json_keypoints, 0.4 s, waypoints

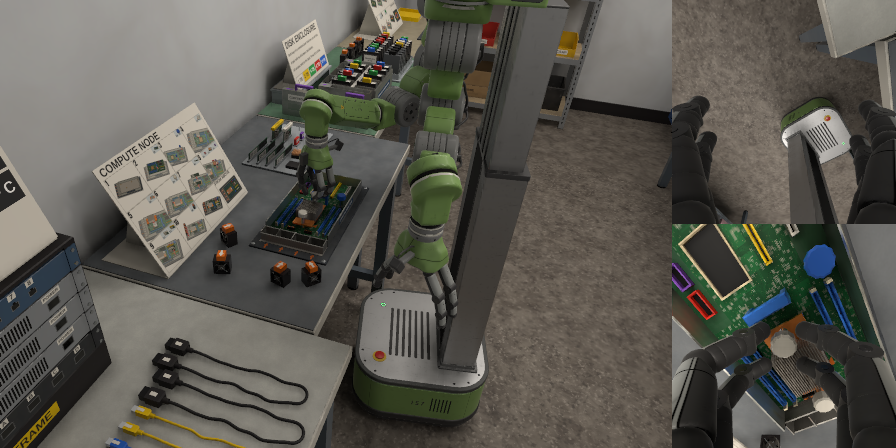R 381 109 73, 0 0 -100, -75 66 0, 21, tips 19 -19 147, 18 18 147, -18 19 147, -18 -20 146. L 115 607 179, 0 0 -100, 81 -58 0, 126, tips 18 74 147, 18 -74 147, -18 -74 147, -18 74 147. Base. Camera 197 1362 863, 8 -81 -58, -99 -13 4
{"right": {"points": [380.4, 109.2, 193.3, 396.0, 95.4, 73.3, 365.1, 122.5, 73.2], "thumb": [18.8, -19.0, 146.5], "index": [18.4, 18.1, 146.5], "middle": [-18.4, 19.3, 146.6], "ring": [-18.4, -19.9, 146.5]}, "left": {"points": [114.8, 607.8, 298.9, 174.5, 565.0, 179.2, 55.7, 650.0, 178.7], "thumb": [18.4, 74.0, 146.6], "index": [18.4, -74.1, 146.5], "middle": [-18.4, -74.1, 146.5], "ring": [-18.4, 74.1, 146.5]}, "base": [0.0, 0.0, 0.000]}

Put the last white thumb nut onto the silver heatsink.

{"right": {"points": [379.8, 109.2, 194.1, 393.4, 111.8, 74.1, 366.1, 105.7, 74.2], "thumb": [18.9, -12.2, 145.5], "index": [18.4, 8.8, 144.5], "middle": [-18.4, 9.9, 144.6], "ring": [-18.4, -11.4, 144.6]}, "left": {"points": [114.2, 607.5, 299.2, 173.9, 564.7, 179.5, 55.1, 649.7, 178.9]}, "base": [-0.2, -0.1, 0.000]}
